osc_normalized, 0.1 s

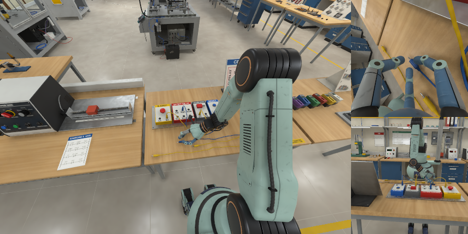R 357 112 40, 2 74 -67, 0 -67 -74, 23, tips 0 -20 145, 16 9 145, -17 9 145. Base. Camera 45 200 715, 58 -8 -81, -14 -99 0

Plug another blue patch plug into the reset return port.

[-0.005, 0.010, -0.009, 0.000, 0.000, 0.000, 0.78, 0.000, -0.053, 0.018, 0.052, 0.035, 0.030, -0.058, 0.029, 0.030, 0.000, 0.000, 0.000]
